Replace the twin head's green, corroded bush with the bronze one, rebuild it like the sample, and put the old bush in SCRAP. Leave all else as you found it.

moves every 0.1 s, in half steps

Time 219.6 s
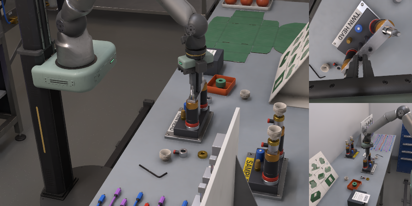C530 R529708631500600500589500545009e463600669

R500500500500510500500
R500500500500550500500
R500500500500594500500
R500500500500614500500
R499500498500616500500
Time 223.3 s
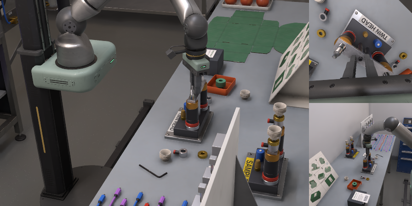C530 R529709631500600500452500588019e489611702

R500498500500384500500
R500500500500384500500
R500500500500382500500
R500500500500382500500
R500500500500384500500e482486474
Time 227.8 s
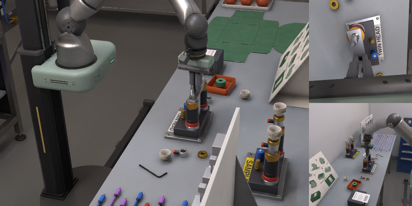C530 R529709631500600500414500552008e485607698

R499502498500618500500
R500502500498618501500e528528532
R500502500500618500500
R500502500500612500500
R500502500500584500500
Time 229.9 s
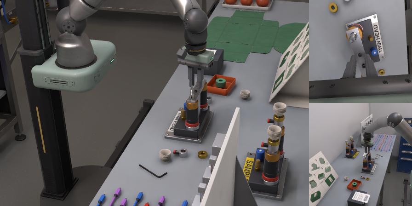C530 R529704632500600500408500540018e483605698

R503496508501394502500
R503496508500392500500
R502496509500392500500
R502498509500392500500e481488482
R503500508500392500500e484490482
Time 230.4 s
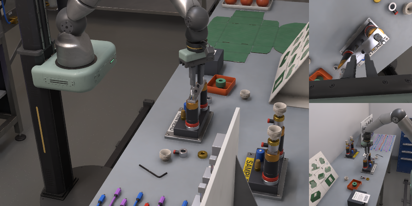C530 R530703634500600500418500442018e477600692

R503500508500394500500e484490480
R502500509501394502500e483490478
R502500509501392502500e483492478
R503500508500392500500e481494479
R502502509500392500500e481494479
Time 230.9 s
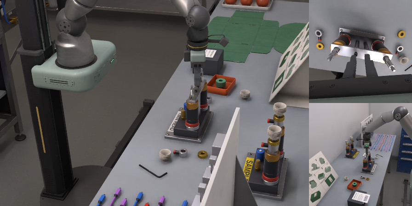C530 R530703636500600500507500400018e472598687

R502504509500392500500e484496480
R503504508500392500500
R503504508501392502500
R502504506501394502500
R502506506502394499500
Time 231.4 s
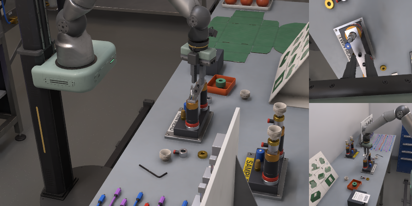C530 R531704638499600500589501454018e468597680

R501508504502392499500
R498508501500396500500
R500510500500406500500
R500510500500432500500
R500510500500458500500
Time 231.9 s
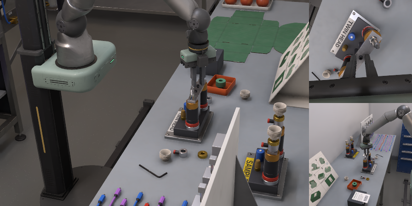C530 R531707638500600500592500540018e465598674

R500506500500478500500
R500502500500492500482
hold
R500500500500500500500
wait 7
R497504500
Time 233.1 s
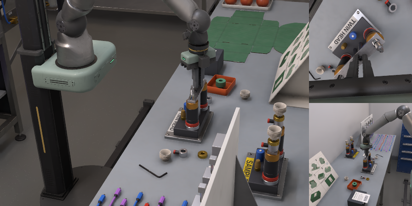C530 R531708639500600500587500549008e464598673

R497506500500508500500
R497506500500548500500e512498516
R497506500500594500500
R497506500500614500500
R497506500500618500500
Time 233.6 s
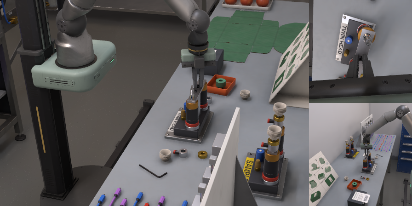C530 R531708639501600500600499494008e467598677

R497504500501618502500
R497504500501618502500
R497504500501620502500
R497504500500618503500e524508534
R497504500500618503500
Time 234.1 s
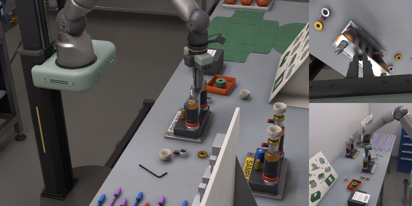C530 R531708639500600500538500408008e472599685

R497504500498618501500
R497504500500620500500
R497504500500620500500
R497504500501618502500
R497504500501618502500e527516535
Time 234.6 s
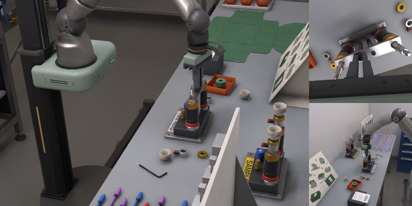C530 R531708639500600500434500425008e477601693

R497504500500618500500
R497504500498618501500
R497502500501618502500
R497502500501618502500
R497502500498618501500
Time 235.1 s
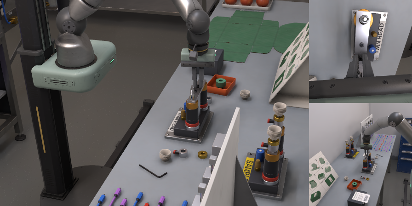C530 R531708639500600501403500525008e483605701

R497502500498620501500e530526538
R497502500500620500500
R497502500500618500500
R497502500501618502500
R497502500500612503500
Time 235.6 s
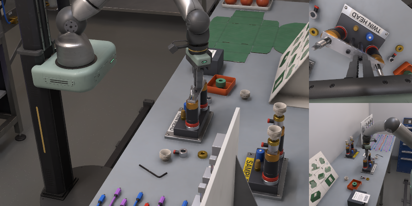C530 R531708639501600500480500598008e490612710

R497502500498584501500e520528525
R497502500498552501510
R497502500500526500500
hold
hold
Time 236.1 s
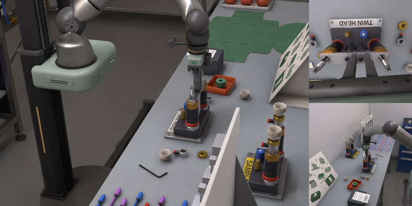C530 R531708639500600500525500597018e493615713

hold
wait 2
R500500500500452500500
R500500500500402500500
R500498500500384500500
R500498500500384500500e480476475
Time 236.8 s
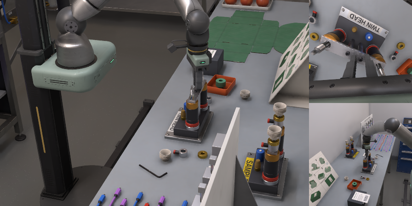C530 R531708639500600500467500594018e489611709

R500500500500382500500
R500500500500382500500
R500500500500384500500
R500500500500384500500
R500500500500384500500
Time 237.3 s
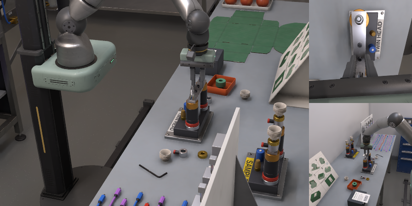C530 R531708639500600500401500512018e483604701

R500498500500382500500
R500500500500382500500
R500500500500384500500e482490474
R502500499500384500500
R500500500500384500500
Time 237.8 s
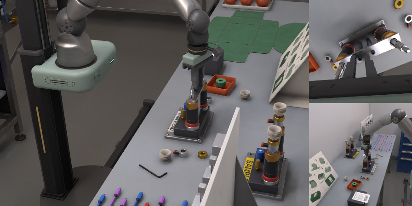C530 R531708639500600500446500416018e477601692

R499500498500384500500
R500498500500384500500
R500500500500384500500
R500500500500384500500
R500500500500384500500e486496476
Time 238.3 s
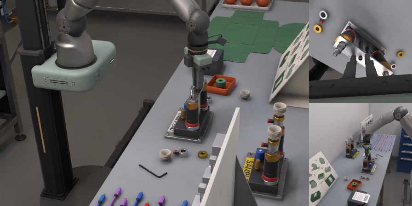C530 R531708638500600500551500414018e471599684

R500500500500382500500
R500500500500382500500
R500500500500384500500
R500500500500384500500
R500500500500388500500
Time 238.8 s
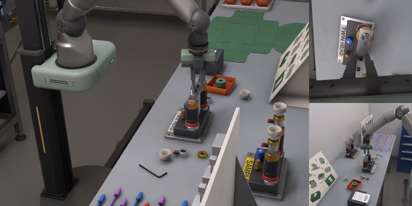C530 R531708639500600500600500508018e466598676

R500500500500418500500
R500500500500450500482
R500500500500478500500
R500500500500494500500
hold
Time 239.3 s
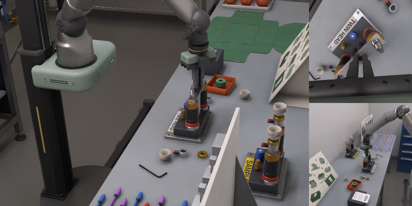C530 R531708639500600500587500550008e465598673

R497500500500508500500
R497500500500550500500
R497500500500594500500e518500529
R497500500500614500500
R497502500500620500500
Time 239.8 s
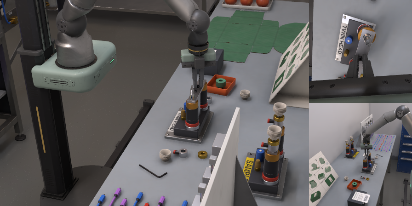C530 R531708639500600500600500494008e467598677

R497502500501620502500
R497502500501618502500
R497502500498618501500
R497502500500620503500
R497502500501620502500e523506533
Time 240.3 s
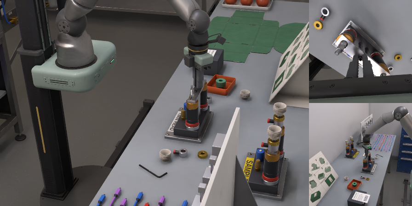C530 R531708639500600500538500408009e472599685

R497502500500618500500
R497502500500618500500
R497502500500620500500
R497502500500620503500
R497502500501618502500
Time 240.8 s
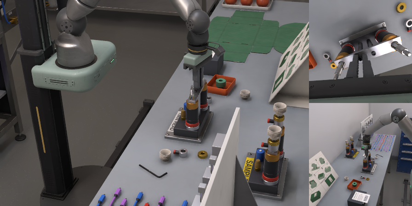C530 R531708639500600500434500425009e477601693

R497502500500618500500e526516536
R497502500500618500500
R497502500498618501500
R497502500500620503500
R497502500501618502500
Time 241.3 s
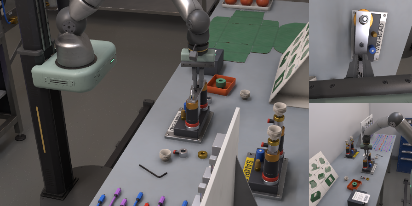C530 R531708639500600500403500526008e484605702

R497502500500618500500
R497502500498618501500e528528536
R497502500498618501500
R497502500498618501500
R497502500500614500500
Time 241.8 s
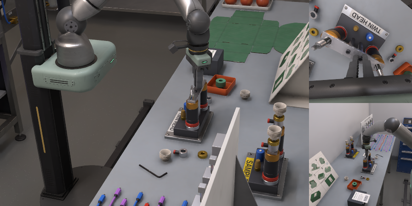C530 R531708639500600500480500598008e490612710

R497502500500586500500e520528522
R497502500500552500510
R497502500500524503500
hold
R503500500500502500500
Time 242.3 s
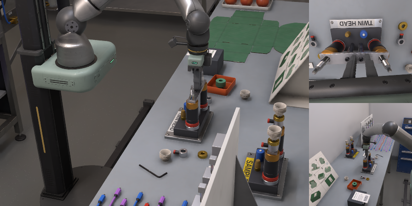C530 R531708638500600500525500597018e493616713

hold
R500500500
hold
R500500500500492500500
R500500500500450500500
R500500500500406500500
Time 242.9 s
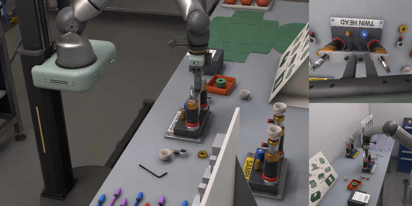C530 R531708639500600500509500600018e492615712

R500498500500388500500
R500498500500384500500
R500500500500382500500e479476473
R500500500500384500500
R500500500500384500500
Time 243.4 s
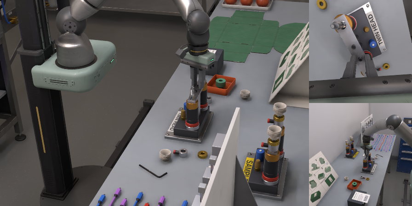C530 R531708639500600500416500554018e486607704

R499500498500384500500
R500500500500382500500
R500500500501382502500
R500498500501384502500e481488472
R500500500500384500500
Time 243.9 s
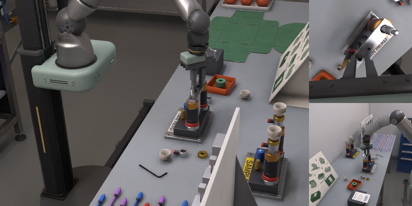C530 R531708638499600500415499448018e479602695

R500500500500384500500
R499500498500384500500
R500500500500384500500
R501498502500384500500
R500500500501384502500e485496474
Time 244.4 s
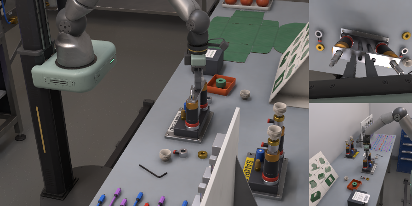C530 R531708639500600499509499400018e473599687

R500500500501384502500
R500500500500384500500
R500500500502384499500
R500500500500384500500
R500500500500384500500
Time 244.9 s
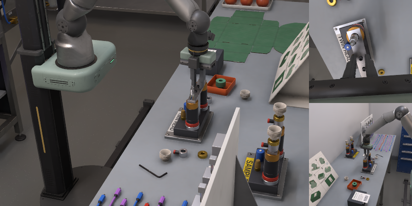C530 R531708638500600500593500464018e468598679

R500500500500382500500e486500476
R500500500500388500500
R500500500500418500500
R500500500500450500481
R500500500500476500500
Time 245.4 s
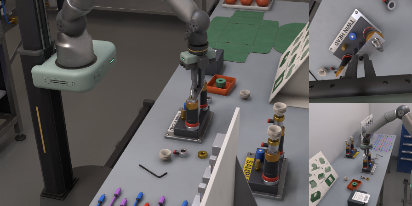C530 R531708639500600499588500547009e465598674

hold
hold
R497500500500510500500
R497500500500550500500
R497500500500594500500
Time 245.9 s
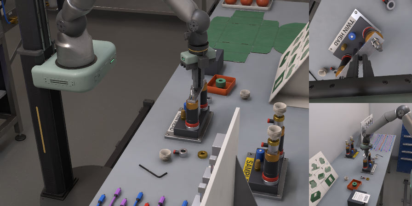C530 R531708639500600499593500536009e465598674

R497502500501616502500
R497502500500620500500
R497502500500620500500e522502534
R497502500500620500500
R497502500501620502500
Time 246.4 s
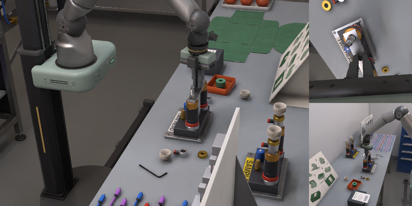C530 R531708639500600500575500433009e470598682

R497502500501620502500
R497502500500620500500
R497502500498618501500
R497502500500618503500
R499502498501620502500e527512535
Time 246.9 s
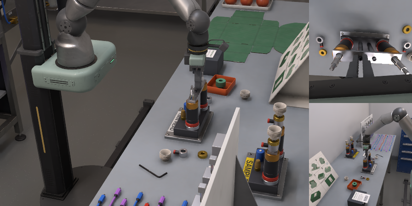C530 R531708639500600500473500404008e475600690

R499502498500620500500
R499502498498618501500
R499502498498618501500
R499502498500618500500
R499502498500618500500
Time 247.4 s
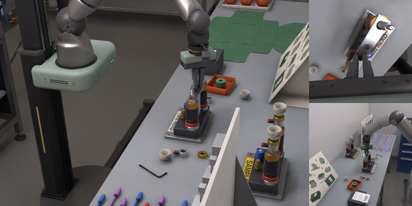C530 R531708639500600500402500482009e481603698

R499502498498618501500e527522537
R497502500498620501500
R497502500498620501500
R497502500500618500500
R497502500500618500500e526530533
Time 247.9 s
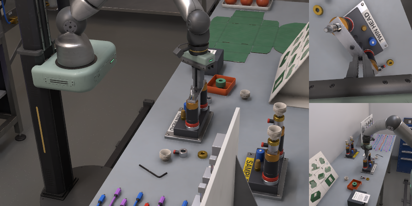C530 R531708639500600500440500580009e488609707

R497502500500618500500
R497502500498614501500
R497502500500584503500
R497502500501552502510
R497502500500526500500
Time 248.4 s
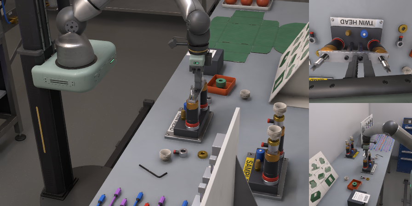C530 R531708639500600501522499598018e493615713

hold
hold
hold
R500500500500450500500
R500500500500400500500e484478480
